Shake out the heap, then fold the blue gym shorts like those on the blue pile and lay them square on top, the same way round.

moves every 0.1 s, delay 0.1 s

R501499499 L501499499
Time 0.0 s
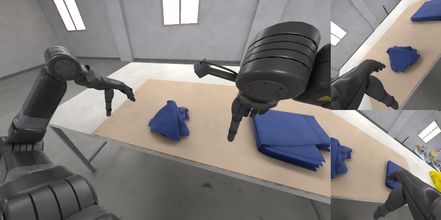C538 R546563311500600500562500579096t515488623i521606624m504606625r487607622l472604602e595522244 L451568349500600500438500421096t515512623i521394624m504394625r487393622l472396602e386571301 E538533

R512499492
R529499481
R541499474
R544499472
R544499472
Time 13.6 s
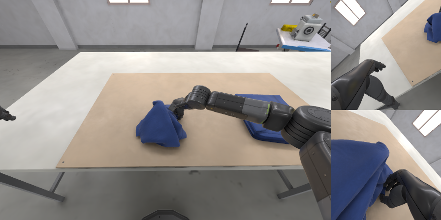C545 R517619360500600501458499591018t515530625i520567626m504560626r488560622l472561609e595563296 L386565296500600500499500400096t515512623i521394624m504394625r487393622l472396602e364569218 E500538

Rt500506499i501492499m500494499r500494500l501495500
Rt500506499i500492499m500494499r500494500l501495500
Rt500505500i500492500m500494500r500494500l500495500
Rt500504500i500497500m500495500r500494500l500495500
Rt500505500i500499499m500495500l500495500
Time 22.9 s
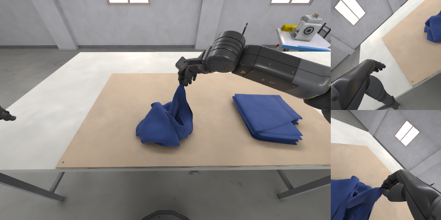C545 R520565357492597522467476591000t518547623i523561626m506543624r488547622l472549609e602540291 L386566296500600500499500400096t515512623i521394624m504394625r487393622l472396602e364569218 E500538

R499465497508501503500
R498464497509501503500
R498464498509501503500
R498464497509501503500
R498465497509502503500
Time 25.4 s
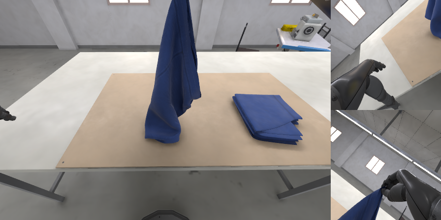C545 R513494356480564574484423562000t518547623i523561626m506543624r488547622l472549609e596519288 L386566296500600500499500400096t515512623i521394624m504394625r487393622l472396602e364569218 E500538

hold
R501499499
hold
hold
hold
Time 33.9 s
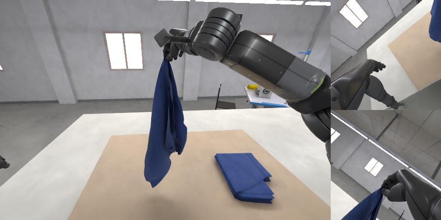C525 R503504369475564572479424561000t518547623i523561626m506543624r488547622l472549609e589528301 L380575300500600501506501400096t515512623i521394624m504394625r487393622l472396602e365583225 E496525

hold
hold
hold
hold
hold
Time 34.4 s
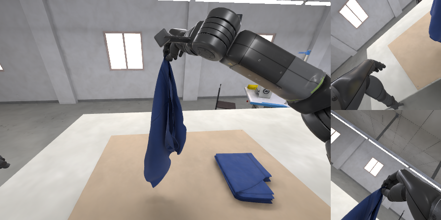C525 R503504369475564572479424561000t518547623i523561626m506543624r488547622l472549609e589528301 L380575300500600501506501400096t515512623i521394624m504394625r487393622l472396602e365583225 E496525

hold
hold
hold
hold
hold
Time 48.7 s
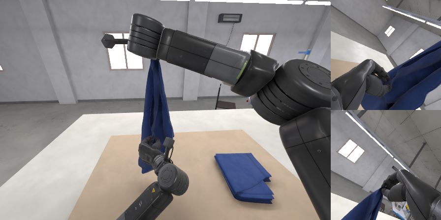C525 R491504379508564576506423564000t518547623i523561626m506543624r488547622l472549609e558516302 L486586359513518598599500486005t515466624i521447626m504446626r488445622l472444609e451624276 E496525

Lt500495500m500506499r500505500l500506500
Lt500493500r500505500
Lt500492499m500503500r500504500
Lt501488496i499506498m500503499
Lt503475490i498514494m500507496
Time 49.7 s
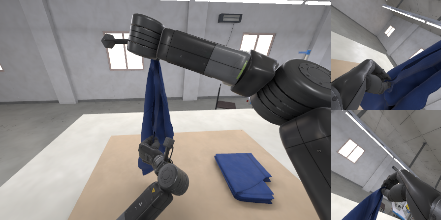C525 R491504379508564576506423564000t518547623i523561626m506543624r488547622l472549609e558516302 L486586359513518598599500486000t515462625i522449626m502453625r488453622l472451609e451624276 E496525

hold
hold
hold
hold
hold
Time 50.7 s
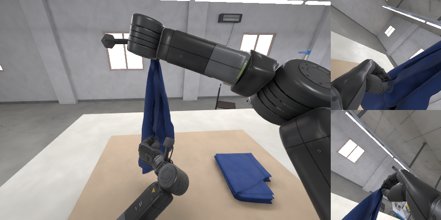C525 R491504379508564576506423564000t518547623i523561626m506543624r488547622l472549609e558516302 L486586359513518598599500486000t515462625i522449626m502453625r488453622l472451609e451624276 E496525

hold
hold
hold
hold
hold
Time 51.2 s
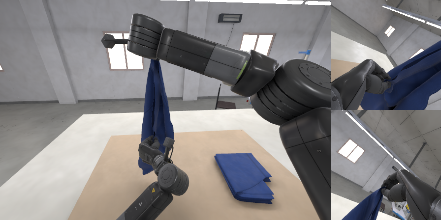C525 R491504379508564576506423564000t518547623i523561626m506543624r488547622l472549609e558516302 L486586359513518598599500486000t515462625i522449626m502453625r488453622l472451609e451624276 E496525

hold
hold
R500498498 L499498499
R504498498 L495497499499502503500e490498504
R509497499500499500500 L491495498499503506500e480496507
R512496499499498500500 L487494499498504508500e473494509
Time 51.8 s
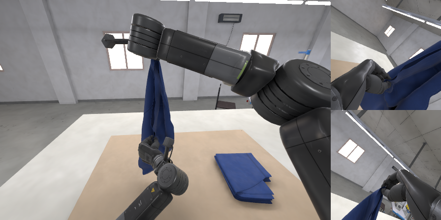C525 R492504379508564576506423564000t518547623i523561626m506543624r488547622l472549609e559516302 L485586359515519597599503485000t515462625i522449626m502453625r488453622l472451609e447624278 E496525

R514497499499497500500 L485493499498504509500e473494508
R515497500 L484491499498505510500e474495505
R516498500500498500500 L484490499498505511500
R517498499499497500500 L483488500498506511500
R518499499499497500500 L482488500497506512500
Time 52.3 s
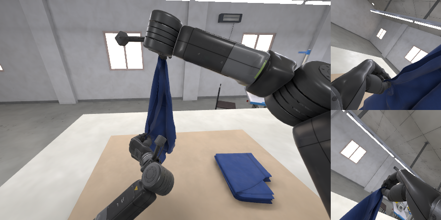C525 R500503380504565576503424565000t518547623i523561626m506543624r488547622l472549609e569518302 L477582359519525595595520476000t515462625i522449626m502453625r488453622l472451609e433621280 E496525

R519500499499497500500 L481486500497506513500
R519501499500497500500 L480484501497507514500
R519502499500496500500 L480483502497507514500
R519504499499496500500 L480482502497507514500
R519505498499496500500 L481480501497507514500m503508496
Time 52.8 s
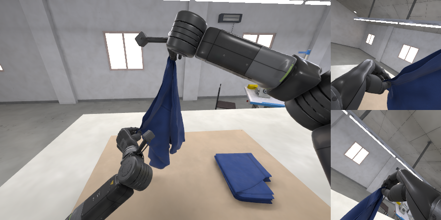C525 R509504380500566575499425566000t518547623i523561626m506543624r488547622l472549609e580521300 L467575360522536591584540463000t516462625i522449626m502453625r488453622l472451609e418615282 E496525

R519505498499497500500 L481479502497507515500
R518506497499497500500 L482478502497508515500m501509495
R518508497499496500500 L483476503497508515500
R517509497499496500500 L484475503497508515500
R516509497499496500500 L485474503497508515500
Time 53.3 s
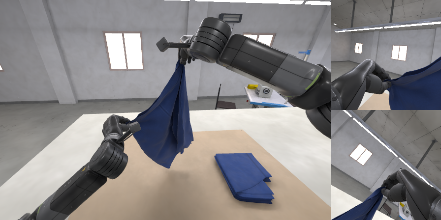C525 R519509379495567574495426567000t518547623i523561626m506543624r488547622l472549609e592526298 L458565362523547585564558450000t516462625i522449626m503453625r488453622l472451609e404604283 E496525

R514510497499497500500 L486474503497507515500
R513511496499497500500 L487473504497507515500
R512511496499496500500 L488473504497507514500e480469502
R511511496499496500500 L489473504497507514500
R510511496499497500500 L492474504497507514500
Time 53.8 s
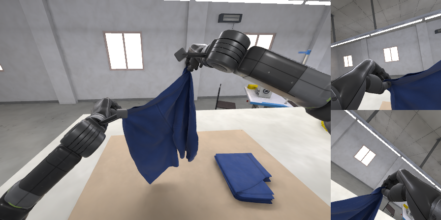C525 R526515378490569572490427568000t518547623i523561626m506543624r488547622l472549609e600531295 L451552365520558579539569440000t516462625i522449626m503453625r488453622l472451609e393588285 E496525

R508512496499497500500 L493474504497507514500
R507512496500497500500 L493474504498507513500
R506511496500497500500 L495475503498507512500
R504511496499497500500 L496476503498506511500
R503510496499497500500 L497477503498505511500
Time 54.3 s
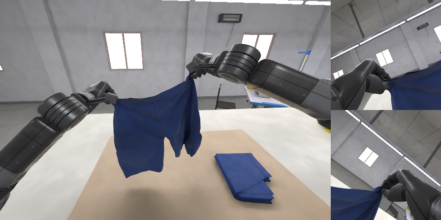C525 R529522377486570570486428568000t518547623i523561626m506543624r488547622l472549609e606536292 L447539367514566574514573433000t516462625i522449626m503453625r488453622l472451609e390575286 E496525

R503509496499497500500 L498480503498505510500
R503508496 L499481502498505509500
R502508496500498500500 L500482502499504508500
R501506497500498500500 L500484502499503507500
R500503497 L500491500499502505500
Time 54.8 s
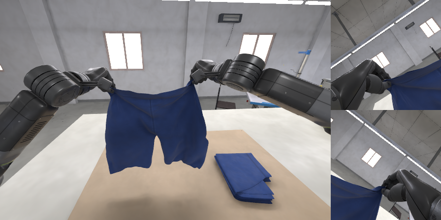C525 R531528376483570569483429568000t518547623i523561626m506543624r488547622l472549609e609539291 L447530369508570571496571430000t516462625i522449626m503453625r488453622l472451609e391566289 E496525

L500496499
hold
hold
hold
hold
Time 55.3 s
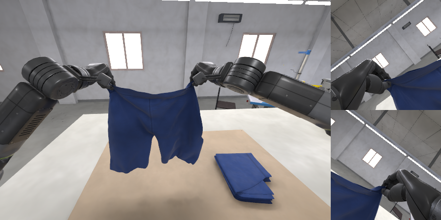C525 R530528375483571569483429568000t518547623i523561626m506543624r488547622l472549609e609539290 L447529370507571570493570429000t516462625i522449626m503454625r488453622l472451609e391565289 E496525

hold
hold
hold
hold
hold
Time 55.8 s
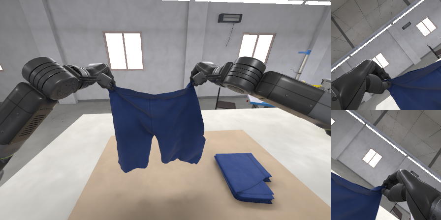C525 R530528375483571569483429569000t518547623i523561626m506543624r488547622l472549609e609539290 L447529370507571570493570429000t516462625i522449626m503454625r488453622l472451609e391565289 E496525

hold
hold
hold
hold
hold
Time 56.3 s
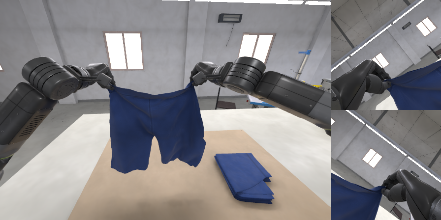C525 R530528375483571569483429568000t518547623i523561626m506543624r488547622l472549609e609539291 L447529370507571570493570429000t516462625i522449626m503454625r488453622l472451609e391565289 E496525

hold
hold
hold
hold
hold
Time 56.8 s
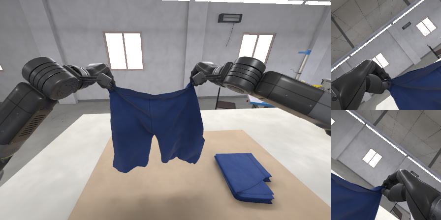C525 R530528375483571569483429568000t518547623i523561626m506543624r488547622l472549609e609539291 L447529370507571570493570429000t516462625i522449626m503454625r488453622l472451609e391565289 E496525

hold
hold
hold
hold
hold
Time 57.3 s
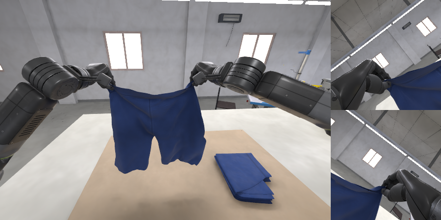C525 R530528375483571569483429569000t518547623i523561626m506543624r488547622l472549609e609539291 L447529370507571570493570429000t516462625i522449626m503454625r488453622l472451609e391565289 E496525

hold
hold
hold
hold
hold
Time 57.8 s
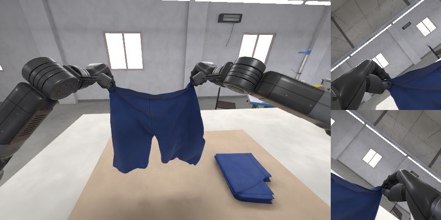C525 R530528375483571569483429569000t518547623i523561626m506543624r488547622l472549609e609539290 L447529370507571570493570429000t516462625i522449626m503454625r488453622l472451609e391565289 E496525

hold
hold
hold
hold
hold
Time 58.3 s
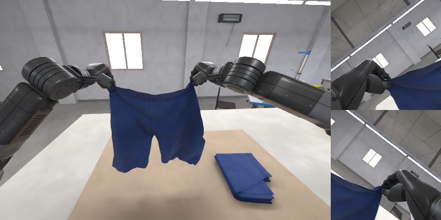C525 R530528375483571569483429569000t518547623i523561626m506543624r488547622l472549609e609539290 L447529370507571570493570429000t516462625i522449626m503454625r488453622l472451609e391565289 E496525

hold
hold
hold
hold
hold
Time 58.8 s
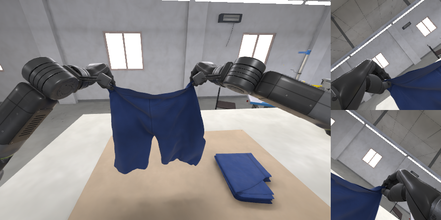C525 R530528375483571569483429569000t518547623i523561626m506543624r488547622l472549609e609539290 L447529370507571570493570429000t516462625i522449626m503454625r488453622l472451609e391565289 E496525

hold
hold
hold
hold
hold
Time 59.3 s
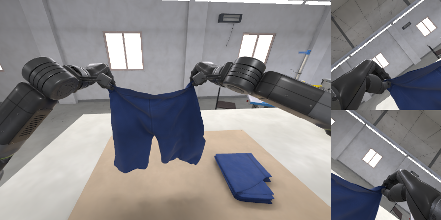C525 R530528375483571569483429569000t518547623i523561626m506543624r488547622l472549609e609539291 L447529370507571570493570429000t516462625i522449626m503454625r488453622l472451609e391565289 E496525

hold
hold
hold
hold
hold
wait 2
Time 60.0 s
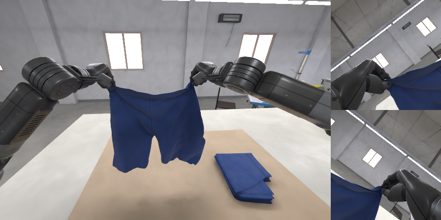C525 R530528375483571569483429569000t518547623i523561626m506543624r488547622l472549609e609539291 L447529370507571570493570429000t516462625i522449626m503454625r488453622l472451609e391565289 E496525

hold
hold
hold
R502447510509500503500 L496447510510500499500e509476507
R504403520517500505500 L493403519518500498500e519457515
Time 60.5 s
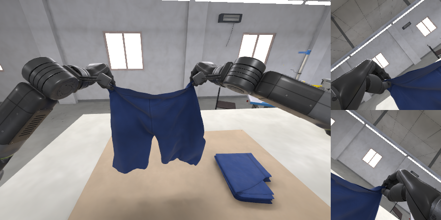C525 R530527376483570569483429568000t518547623i523561626m506543624r488547622l472549609e608538291 L446527370507571570493571430000t516462625i522449626m503454625r488453622l472451609e392562290 E496525

R503420513514500503500 L495420512515500498500
R501478501505500501500 L499478501504500500500
R501547489493500498500 L500547489492500501500i496521490
R501590480484500496500 L501590479484500502500
R501572483487500497500 L501572483487500501500
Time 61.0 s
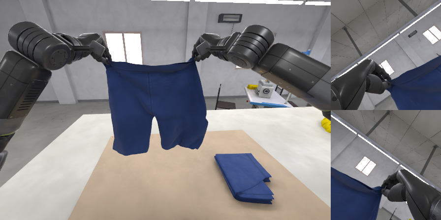C525 R532516379481565574484424563000t518547623i523561626m506543624r488547622l472549609e608538291 L445516373507565575493576435000t516462625i522449626m503454625r488453622l472451609e391563290 E496525

R500517494497500499500 L500518493497500500500
R500449508508500502500 L498450508509500499500e510476510
R499407517516500504500e477471508 L498407518516500499500e522457517
R499424512513500503500e481475506 L499424513513500499500e520464512
R500477502504500501500 L500478502504500500500
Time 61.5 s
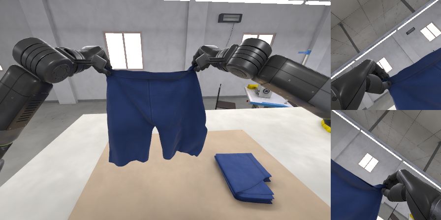C525 R531504381480559578486419557000t518547623i523561626m506543624r488547622l472549609e604532292 L445504375508560580494580441000t516462625i522449626m503454625r488453622l472451609e396553293 E496525

R501547489492500498500 L501547489492500501500
R501590481484500496500 L501590480484500501500
R500572484487500496500 L501572483487500501500
R500519493497500499500 L500519493496500500500
R500449508509500502500 L499449508509500499500e510477510
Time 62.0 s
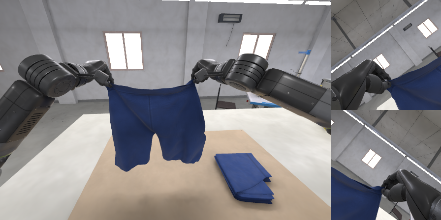C525 R532528376482570569483429568000t518547623i523561626m506543624r488547622l472549609e610540290 L445528370507570571493571430000t516462625i522449626m503454625r488453622l472451609e390565288 E496525

R500407517516500504500 L499408518516500499500e522457517
R500425512513500503500 L499426513513500499500
R500478502504500501500 L500478502504500500500
R500546489492500498500e513513495 L501547488492500501500
R500590480484500496500e522524491 L501589479484500502500
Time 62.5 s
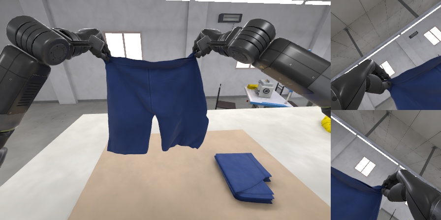C525 R531504381480559578485420558000t518547623i523561626m506543624r488547622l472549609e606534292 L445504375508560580494580441000t516462625i522449626m503454625r488453622l472451609e394556291 E496525

R500571483487500497500 L501572483487500501500
R500526492 L500528492
hold
hold
hold
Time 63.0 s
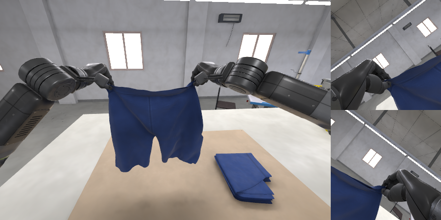C525 R532528376482571569483429569000t518547623i523561626m506543624r488547622l472549609e610539290 L445529370507571570493571430000t516462625i522449626m503454625r488453622l472451609e389565288 E496525

hold
L500499498
hold
hold
hold
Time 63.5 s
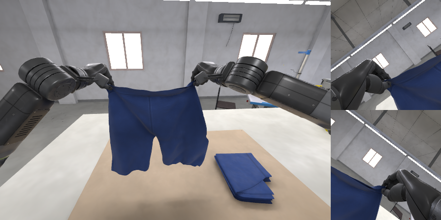C525 R532528376482571568483429569000t518547623i523561626m506543624r488547622l472549609e610539290 L445529370507571570493571430000t516462625i522449626m503454625r488453622l472451609e389565288 E496525

hold
hold
hold
hold
hold
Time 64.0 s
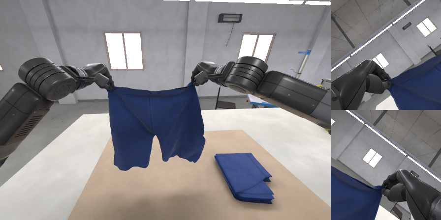C525 R532528376482571568483429569000t518547623i523561626m506543624r488547622l472549609e610539290 L445529370507571570493571430000t516462625i522449626m503454625r488453622l472451609e389565288 E496525

hold
hold
hold
hold
hold
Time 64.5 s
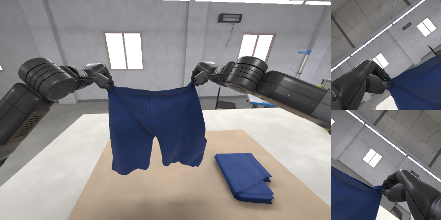C525 R532528376482571568483429569000t518547623i523561626m506543624r488547622l472549609e610539290 L445529370507571570493571430000t516462625i522449626m503454625r488453622l472451609e389565288 E496525

hold
hold
hold
hold
hold
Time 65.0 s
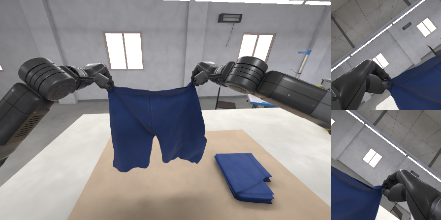C525 R532528376482571568483429569000t518547623i523561626m506543624r488547622l472549609e610539290 L445529370507571570493571430000t516462625i522449626m503454625r488453622l472451609e389565288 E496525

hold
B500501497
B501504489
B501509477
R498499499 B502515464
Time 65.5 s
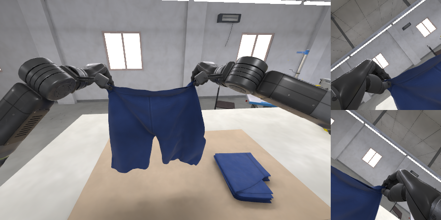C525 R532528376482571568483429569000t518547623i523561626m506543624r488547622l472549609e609539289 L445529370507571570493571430000t516462625i522449626m503454625r488453622l472451609e389565289 E496525

B503519453
B505523443
B505525435
B505528429
B506530423
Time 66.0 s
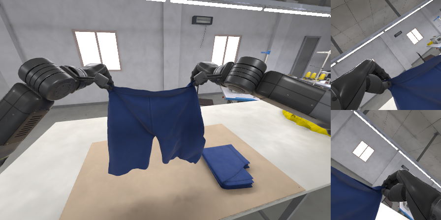C525 R531529376482571568483429569000t518547623i523561626m506543624r488547622l472549609e610539287 L445529370507571570493571430000t516462625i522449626m503454625r488453622l472451609e390565291 E496525

B507531420
B507531420
B506530424
B506529427
B505526433
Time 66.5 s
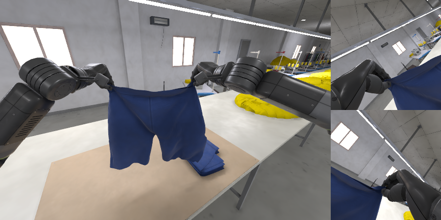C525 R531529376482571568483429569000t518547623i523561626m506543624r488547622l472549609e610539287 L445529370507571570493571429000t516462625i522449626m503454625r488453622l472451609e390565291 E496525

B504523440
B503520449
B503516459
R502498498 B502511471
B501507483
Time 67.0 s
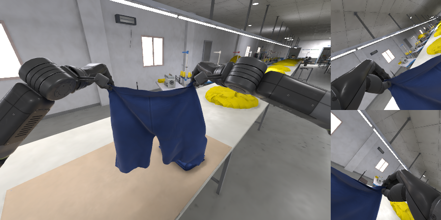C525 R531528376482571568483429569000t518547623i523561626m506543624r488547622l472549609e610539289 L445529370507571570493571430000t516461625i522449626m503454625r488453622l472451609e390565289 E496525

hold
hold
hold
hold
hold
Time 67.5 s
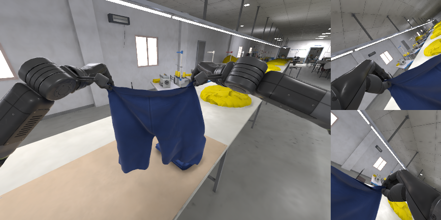C525 R531528376482571568483429569000t518547623i523561626m506543624r488547622l472549609e610539290 L445529370507571570493571430000t516461625i522449626m503454625r488453622l472451609e389565288 E496525

hold
hold
R500498498
hold
hold
